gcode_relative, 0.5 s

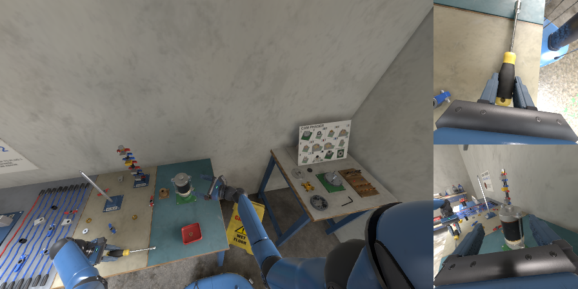R 552 2 218, 49 87 -9, 87 -50 0, 94. L 364 447 20, -2 -50 -87, -100 3 0, 32. Base. Camera 111 -15 939, 70 -13 -70, -18 -98 0

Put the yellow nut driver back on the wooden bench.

T2 G91 G1 X0.0 Y0.0 Z-1.1 A0.0 B0.0 C0.0 S50.5
